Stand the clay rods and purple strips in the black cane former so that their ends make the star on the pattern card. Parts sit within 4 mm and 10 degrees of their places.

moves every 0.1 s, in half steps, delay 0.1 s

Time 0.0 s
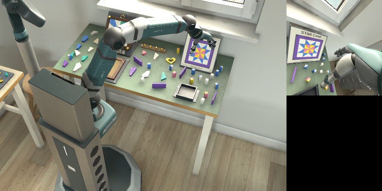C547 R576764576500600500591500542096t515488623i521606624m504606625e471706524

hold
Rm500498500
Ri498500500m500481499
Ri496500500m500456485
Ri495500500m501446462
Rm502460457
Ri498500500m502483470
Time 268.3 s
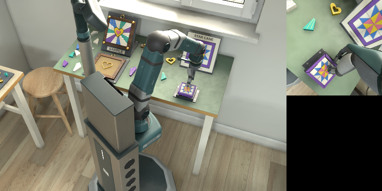C547 R564811560487581444521558579002t521533622i518560608m505540564e516702514

R501464502497500503500
R500470500
R500484500498500501500
R500494500
hold
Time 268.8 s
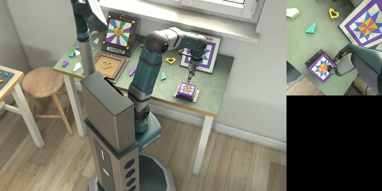C547 R564804560485580442520560578002t521533622i518560608m505540564e515702512

hold
hold
R500494500t497485498i497524509m501502509
R500484500t495468503i497535517
R500472500t497459502i498540512
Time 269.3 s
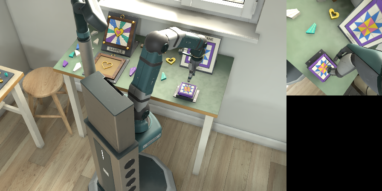C547 R564803560485580442520560577028t518519623i515582620m506541571e515701512

R502462500t498470501m500502504
R511456499t498484498
R517454496
R526460496
R530464495
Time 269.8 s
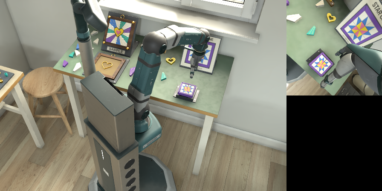C547 R567792560485580442520560577071t515488623i515604624m506543574e513701510

R532472494
R530476495
R521484497
R513490497
R507496498
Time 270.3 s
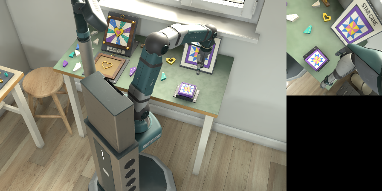C547 R574787559485580442520560577071t515488623i515604624m506543574e515701510

hold
R500500500
hold
hold
hold
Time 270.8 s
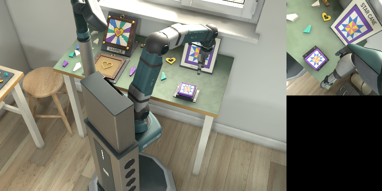C547 R574786558485580442520560577071t515488623i515604624m506543574e516701510

hold
hold
hold
